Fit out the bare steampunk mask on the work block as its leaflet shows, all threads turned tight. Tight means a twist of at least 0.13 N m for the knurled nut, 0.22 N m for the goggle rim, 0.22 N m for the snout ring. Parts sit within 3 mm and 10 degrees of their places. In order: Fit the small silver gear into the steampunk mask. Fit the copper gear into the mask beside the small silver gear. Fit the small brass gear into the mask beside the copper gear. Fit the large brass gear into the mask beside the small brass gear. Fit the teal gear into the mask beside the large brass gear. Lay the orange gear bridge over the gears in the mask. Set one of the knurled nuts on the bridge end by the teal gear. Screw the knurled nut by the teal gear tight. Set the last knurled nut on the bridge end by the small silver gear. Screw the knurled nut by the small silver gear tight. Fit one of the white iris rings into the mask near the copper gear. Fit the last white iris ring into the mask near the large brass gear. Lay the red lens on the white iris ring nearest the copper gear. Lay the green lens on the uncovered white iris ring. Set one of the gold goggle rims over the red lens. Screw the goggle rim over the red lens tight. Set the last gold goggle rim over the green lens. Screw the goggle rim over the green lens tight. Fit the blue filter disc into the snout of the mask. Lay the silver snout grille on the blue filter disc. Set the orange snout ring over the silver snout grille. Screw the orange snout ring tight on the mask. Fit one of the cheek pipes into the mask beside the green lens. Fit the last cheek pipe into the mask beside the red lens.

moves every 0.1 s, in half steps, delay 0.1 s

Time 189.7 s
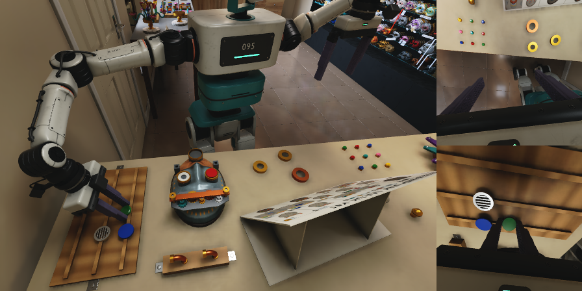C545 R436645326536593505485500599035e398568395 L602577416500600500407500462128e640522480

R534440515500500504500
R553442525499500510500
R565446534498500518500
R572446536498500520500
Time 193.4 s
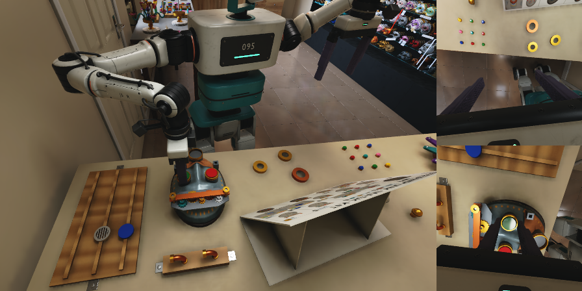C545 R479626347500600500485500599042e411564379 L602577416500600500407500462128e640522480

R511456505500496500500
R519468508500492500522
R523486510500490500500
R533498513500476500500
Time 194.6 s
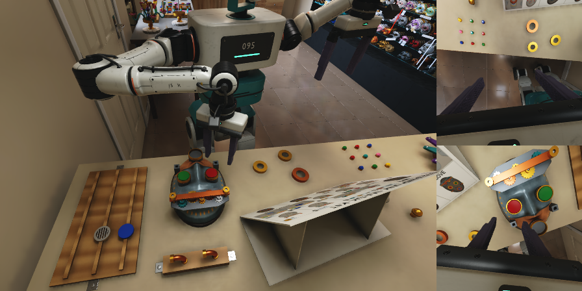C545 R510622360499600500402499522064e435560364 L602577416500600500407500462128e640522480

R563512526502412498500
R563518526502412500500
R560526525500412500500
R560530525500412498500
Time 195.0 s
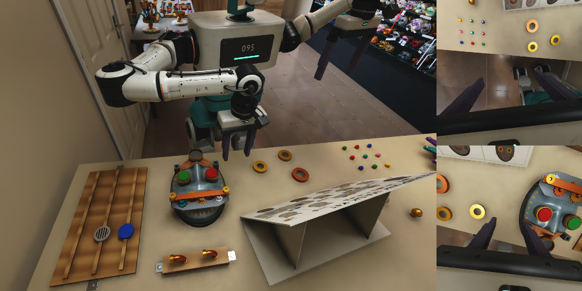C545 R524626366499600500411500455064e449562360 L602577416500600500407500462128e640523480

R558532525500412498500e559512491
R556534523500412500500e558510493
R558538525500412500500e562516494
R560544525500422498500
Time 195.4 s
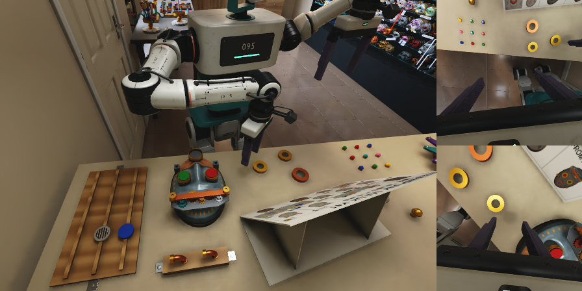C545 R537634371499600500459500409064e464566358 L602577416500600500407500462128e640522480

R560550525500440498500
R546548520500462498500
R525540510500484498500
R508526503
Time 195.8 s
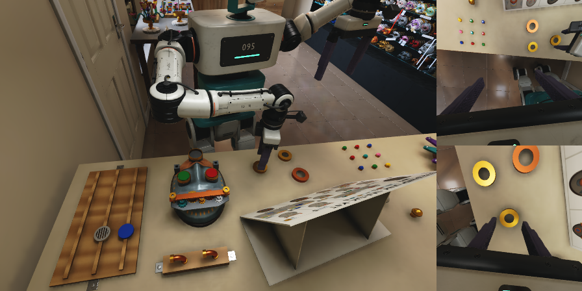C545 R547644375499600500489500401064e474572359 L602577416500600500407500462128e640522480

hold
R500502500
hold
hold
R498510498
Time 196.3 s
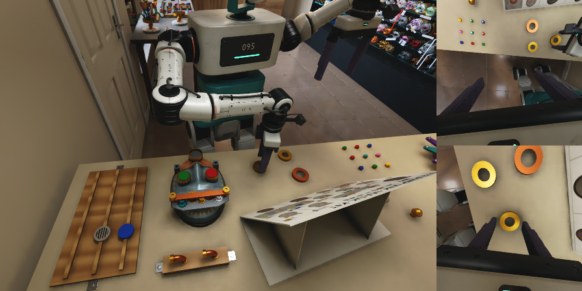C545 R547645375500600500489500401064e474572359 L602577416500600500407500462128e640522480

R498522498
R500524498
R500520500
R500510500
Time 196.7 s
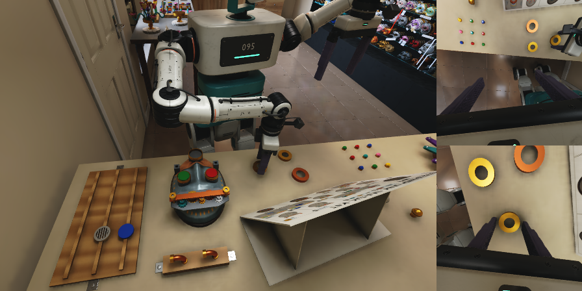C545 R547650375500600500489500401064e474575359 L602577416500600500407500462128e640522480

hold
hold
R500500500500500500485
hold
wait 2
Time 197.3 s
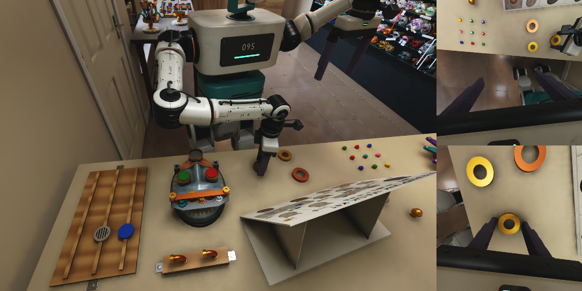C545 R547650375500600500489500401062e474575359 L602577416500600500407500462128e640522480

hold
hold
R500500500498500500493
hold
R500500500500500500500
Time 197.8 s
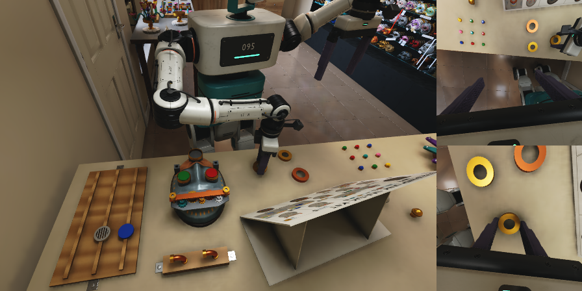C545 R547650375500600500489500401053e474575359 L602577416500600500407500462128e640522480

hold
R500500500500500500504
R500490500
R500472500
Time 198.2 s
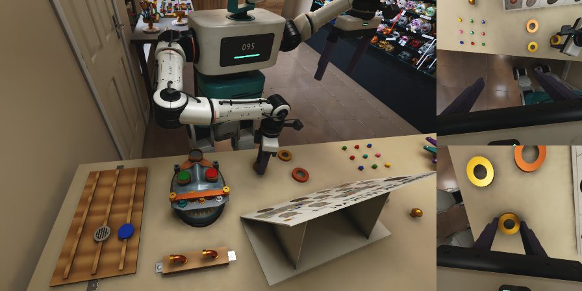C545 R547650375500600500489500401053e474575359 L602577416500600500407500462128e640522480

R498454496500498500500
R489442493500494500500e492462497
R477442488500474500500
R460448480500444500500
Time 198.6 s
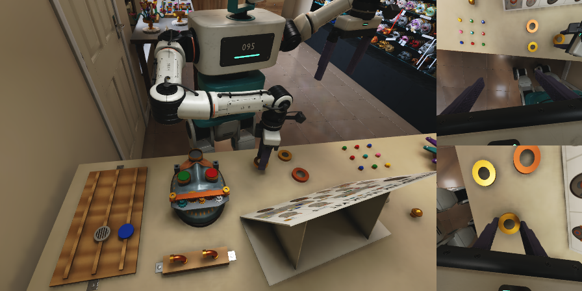C545 R545639374500600499494499400053e471568358 L602577416500600500407500462128e640522480

R449460474502424502500
R453468474500416502500
R456472476500412502500
R458472476500410500500
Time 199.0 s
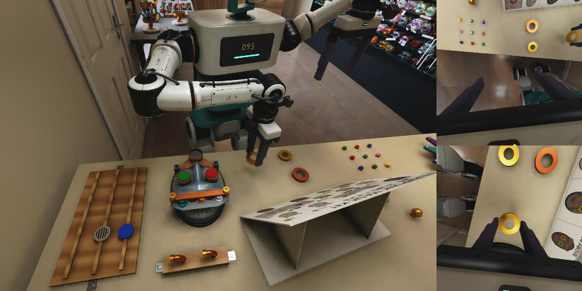C545 R535631369500600500550500414053e459565358 L602577416500600500407500462128e640522480

R456472476500410500500e454482506
R456474478500410500500 Le500500500
R456474478500412500500
R454476476500412500500
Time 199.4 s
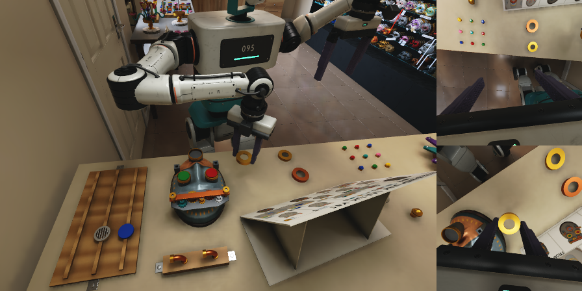C545 R525624363500600500594500466053e449561360 L602576416500600500407500462128e640522480

R451482474500410502500
R453482474500410500500
R456486476500414500500
R458488478498422500500
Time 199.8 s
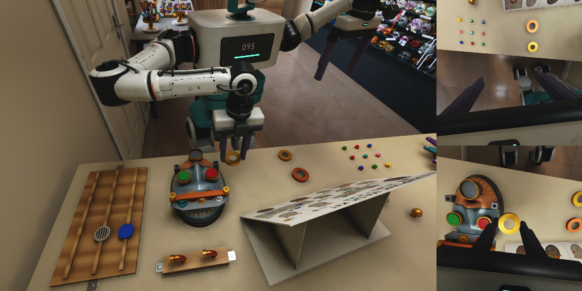C545 R515620358500600500595499532053e439562362 L602577416500600500407500462128e640522480

R458492478498432500500
R460496478500444500500
R462504479500458502500
R464518481500472502500
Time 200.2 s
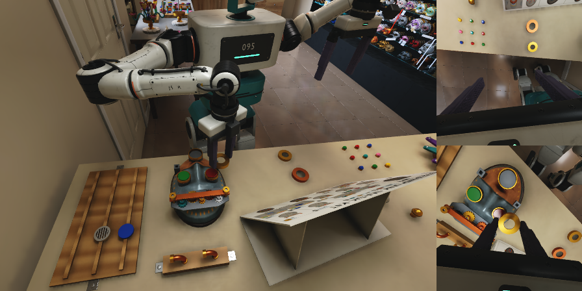C545 R505619353500600500569500573053e431563365 L602577416500600500407500462128e640522480

R473528486500484500500
R487534493e487506507
R498526498
R502512500
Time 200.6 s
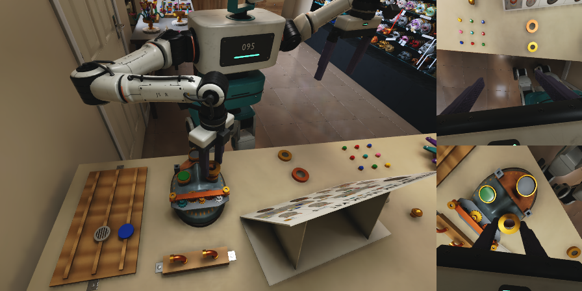C545 R501625351500600500561500579053e428565367 L602577416500600500407500462128e640522480

hold
hold
R500498500500498500500
hold
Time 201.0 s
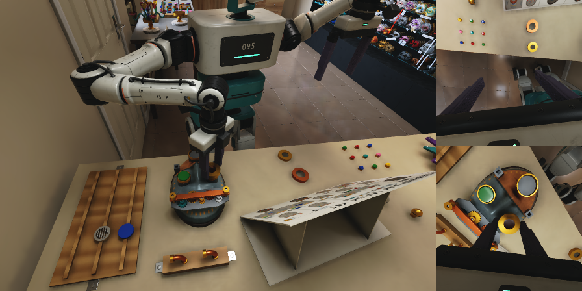C545 R501626351500600500561500579053e428565367 L602577416500600500407500462128e640522480

hold
R500502500
R500504498
R500506498
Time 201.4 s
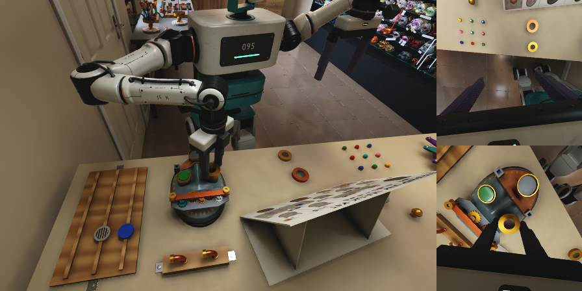C545 R501626350500600500560500580053e428565367 L602577416500600500407500462128e640522480

R500506500
R500508500
R500508500
R500506500
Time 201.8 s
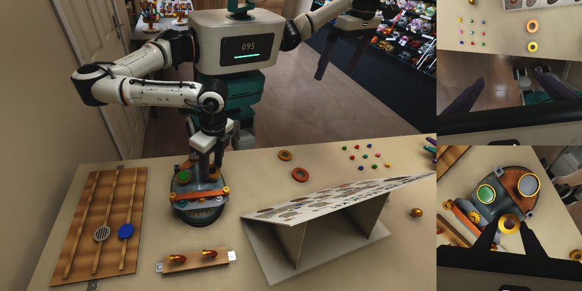C545 R501628350500600500560500580054e428566367 L602577416500600500407500462128e640522480

hold
hold
R500502500500526500500
R500502500500554500500
R500502500500576500500
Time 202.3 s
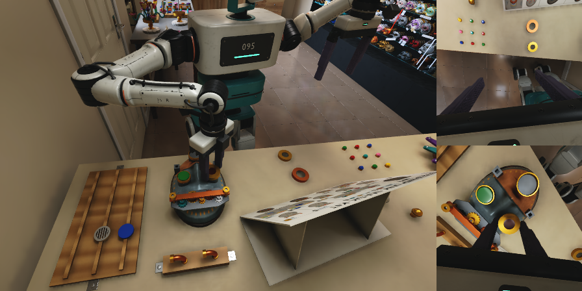C545 R501628350500600500571500571053e428566367 L602577416500600500407500462128e640522480

R500502500500594500500
R500502500500602500500e500496498
R500502500500602500500
R500502500500602500500
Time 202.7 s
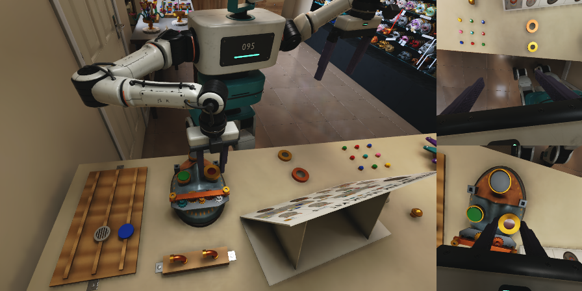C545 R501628350500600500600500507053e428566367 L602577416500600500407500462128e640522480

R500502500500602500500
R502500500500602500500e502498498
R502500500500602500500
R502500500500602500500
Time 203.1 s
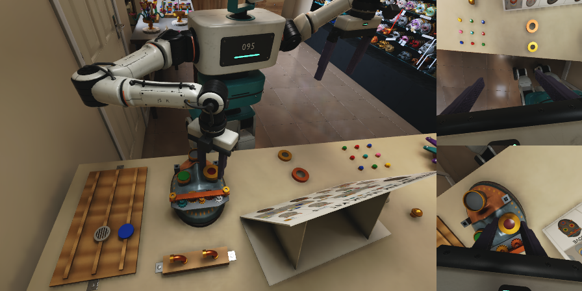C545 R501628350500600500575500434053e428566367 L602577416500600500407500462128e640522480

R502500500500602500500e502498498
R502500500500602500500
R502500500500602500500
R502500500500602500500e500498498
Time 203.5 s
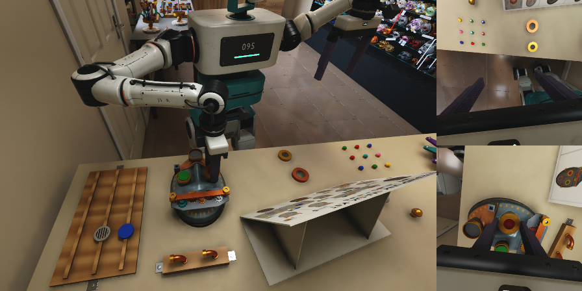C545 R501628350499600500507500400053e428566367 L602577416500600500407500462128e640522480

R502500500500602498500
R502500498500602498500
R502500498500602500500e500496500 Le500502500
R502500498500602500500
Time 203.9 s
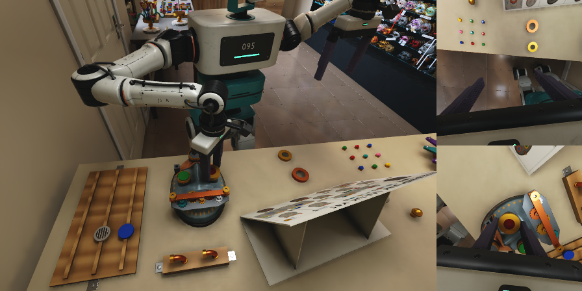C545 R501628351500600500434500425053e428566367 L602577416500600500407500462128e640522480

R502500498500602500500
R502500498500602500500
R502500498498598500500e498494502
R502500498498574500500
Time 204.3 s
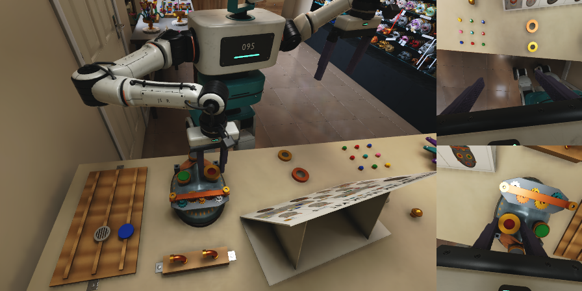C545 R501628351500600501400500493054e428565367 L602577416500600500407500462128e640522480

R502500498500548500500
R502500498500536500500
R502500498498534500500
R500500498498534500500
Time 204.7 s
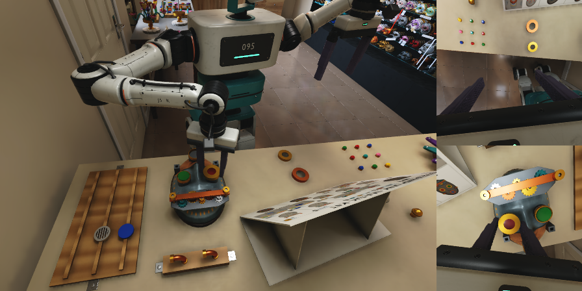C545 R501628351500600500405499530054e428565367 L602577416500600500407500462128e640522480

R500500498500538498500
R502500498500562498500
R502500498500588500500
R502500498500600500500e498494502
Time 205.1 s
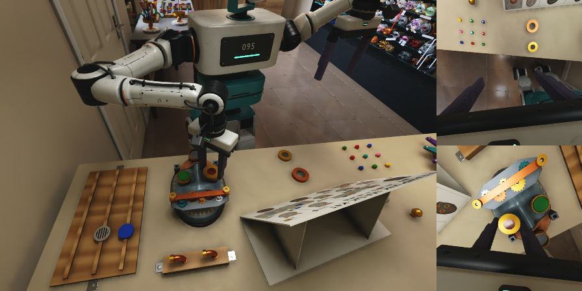C545 R501628350500600500425500566054e428566367 L602577416500600500407500462128e640522480

R500500498498598500510
R500500498498576500507
R500500498500550500500
R500500498500526500500
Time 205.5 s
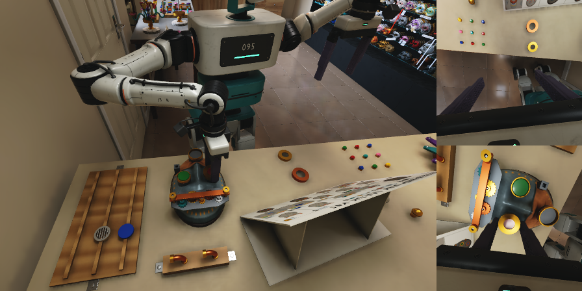C545 R501629350500600500480500598054e428565367 L602577416500600500407500462128e640522480

R500500500
hold
hold
hold
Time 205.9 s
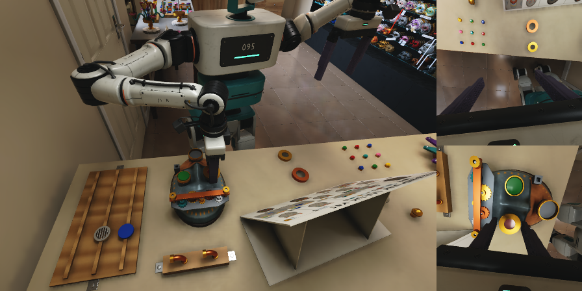C545 R501628350500600500487500599061e428565367 L602577416500600500407500462128e640522480

hold
R500500500500474500500
R500500500500446500500
R500500500500422500500e502496500
R500500500500404500500
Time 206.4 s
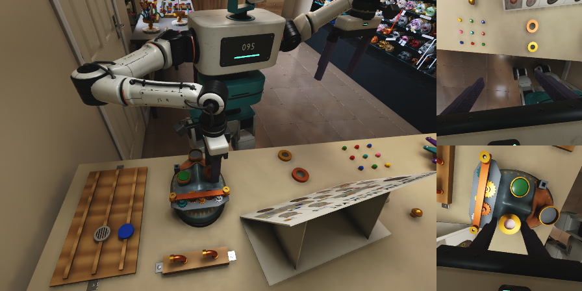C545 R501628350500600500460500592061e428565367 L602577416500600500407500462128e640522480

R500500500500396500500
R500500500500394500500
R500500500500394500500e502500500
R500500500500394500500
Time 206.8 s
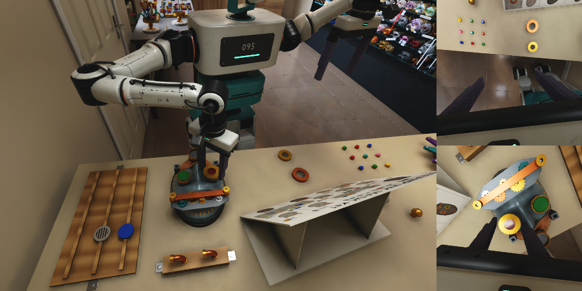C545 R501628350500600500406500535061e428565367 L602577416500600500407500462128e640522480

R500500500500394500500
R500500500500394500500e498498502
R500500500500394500500
R500500500500394500500
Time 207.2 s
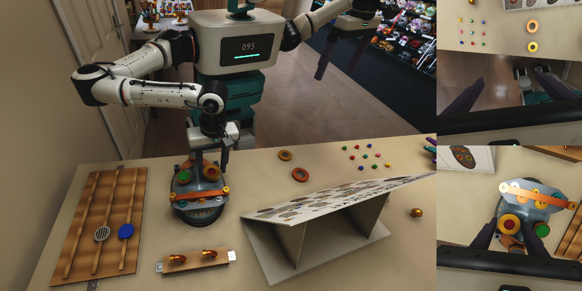C545 R501628350500600500410500456061e428565367 L602577416500600500407500462128e640522480

R500500500500394500500
R500500500500394500500e502498498
R500500500500394500500
R500500500500394500500
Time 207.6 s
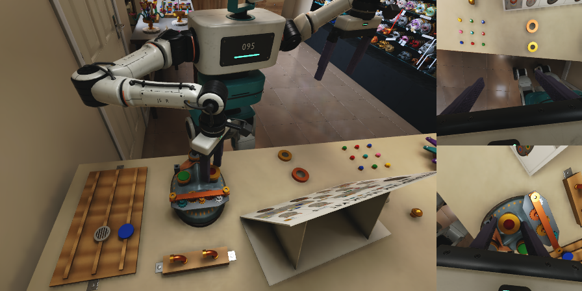C545 R501628350500600500471500404061e428566367 L602577416500600500407500462128e640522480

R500500500498394500500
R500500500498394500500e500496498
R500500500500394500500
R500500500500394500500
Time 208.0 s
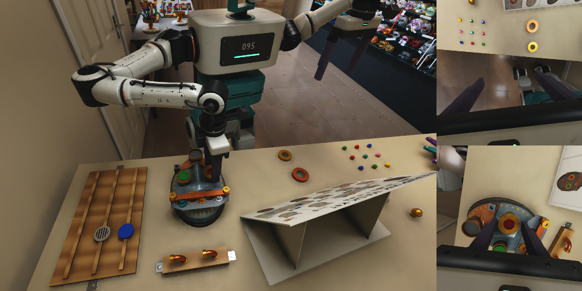C545 R501628350500600500550500413061e428566367 L602577416500600500407500462128e640522480

R500500500500394500500
R500500500500394500500e500498498
R500500500500394500500
R500500500500394500500
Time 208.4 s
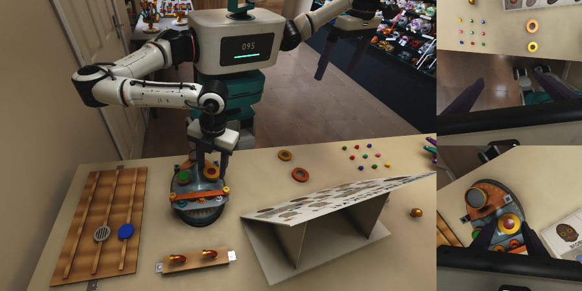C545 R501628350500600500597500477061e428566367 L602577416500600500407500462128e640522480

R500500500500394500500
R500500500500394500500e498496498
R500500500500394500500
R500500500500398500488
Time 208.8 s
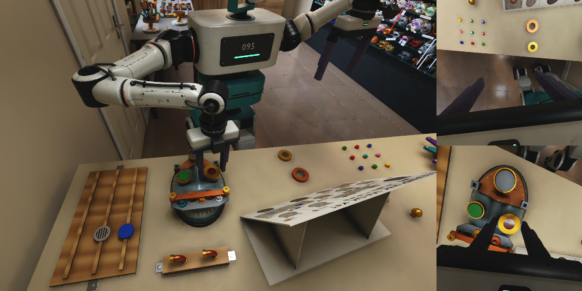C545 R501628350500600500583500556061e428566367 L602577416500600500407500462128e640522480

R500500500500422500500
R500500500500450500500
R500500500500476500500
hold
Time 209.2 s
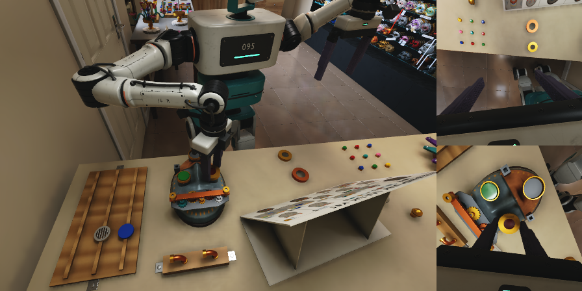C545 R501628350500600500545501589053e428567367 L602577416500600500407500462128e640522480

R500500500502500500493
R500500500502500500504
hold
hold
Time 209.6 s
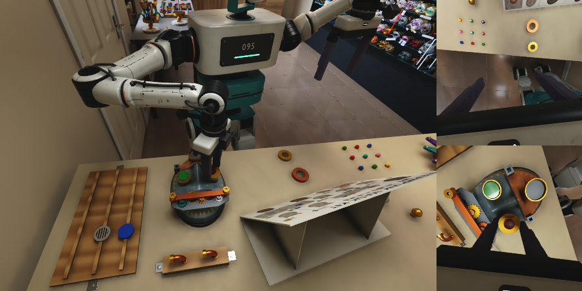C545 R501628350500600500544500590053e428567367 L602577416500600500407500462128e640522480

R500500500500526498500
R500500500500554500500e498496500
R500500500500578500500
R500500500500596500500
